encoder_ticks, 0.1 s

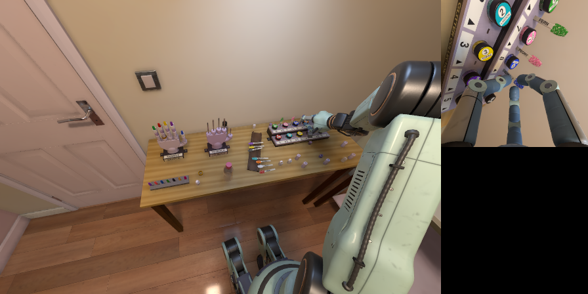R joints 51 29 99 94 43 -120, 516 -405 791, 78 -4 -62, 62 -4 79, 12, tips 0 -14 146, 12 7 147, -13 7 147. Torso joints 63. Base. Camera 83 187 1301, 61 -19 -77, -30 -95 0
2625,2380,3179,3122,2533,683,12,0,-14,146,12,7,147,-13,7,147,63,0,0,2048

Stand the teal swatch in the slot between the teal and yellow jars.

2615,2336,3189,2982,2544,747,12,0,-14,146,12,7,147,-12,7,147,63,0,0,2048
